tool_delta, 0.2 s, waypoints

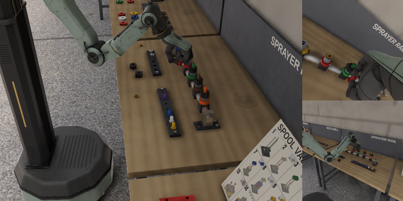R 121 741 1327, 0 100 0, 100 0 -5, 1, tips 22 41 128, 24 68 131, 8 54 76, -13 52 68. Base. Camera 1685, 0 58 82, 100 1 0

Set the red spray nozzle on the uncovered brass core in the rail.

R546520493500501495499t501505498i501494497m500500500r500500500
